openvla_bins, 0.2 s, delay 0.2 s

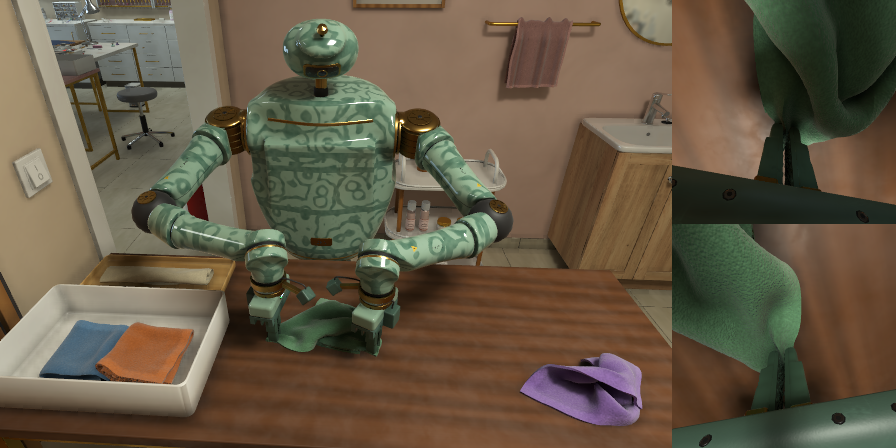R -130 230 922, 1 86 51, -22 50 -84, 4. L 76 247 893, 0 86 51, 51 -44 74, 5. Base. Camera 686, 0 -86 -51

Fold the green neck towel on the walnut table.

128 118 113 123 124 127 5 129 117 114 123 120 122 9 128 128 128
